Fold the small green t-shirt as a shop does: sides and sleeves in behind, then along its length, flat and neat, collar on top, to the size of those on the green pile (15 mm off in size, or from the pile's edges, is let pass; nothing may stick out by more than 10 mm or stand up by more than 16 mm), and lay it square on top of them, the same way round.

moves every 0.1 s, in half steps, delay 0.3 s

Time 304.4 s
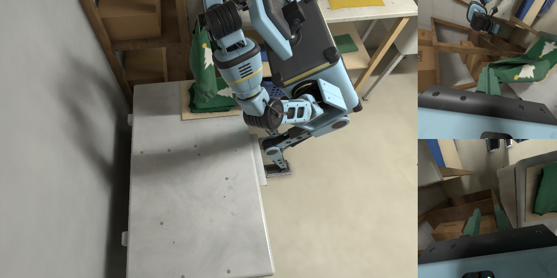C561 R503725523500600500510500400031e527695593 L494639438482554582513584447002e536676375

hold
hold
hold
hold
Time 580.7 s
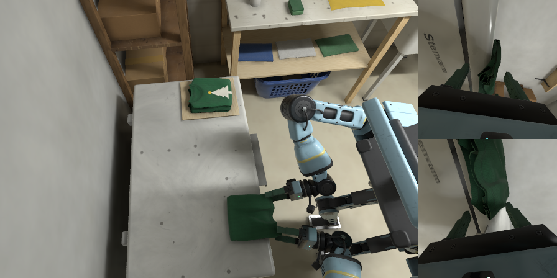C561 R550769335406529484471404494078e572706397 L554769301402509517494401515078e592732224

R516500502 L514500501e507522495
R508500501 L508500501e502510496
Le500502500
L500500500
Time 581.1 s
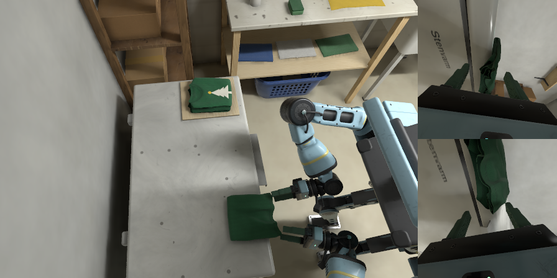C561 R556769335406529484471404494078e571707395 L559770302402509517493401515078e593737223

R500500500
hold
R504508500502500502500e500500484 L502506498500500502500
R508516503502500504500e499502468 L504514496500500504500e509524493
R508520503499500506500e500498456 L505518494502500504500e513532489
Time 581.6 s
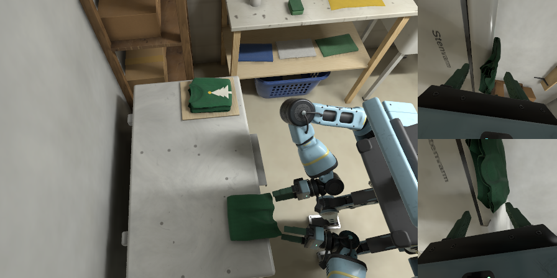C561 R556769335406529484471404494078e571707394 L560769302402509517493401515078e594739223

R506522503497500508500e503496448 L503518494502500504500e513530491
R502522502499500508500e505498448 L502518498500500504500e513530493
R496522502499500508500e505500452 L498518500e513526495
R494522501499502506500e506502456 L496518502e511522495
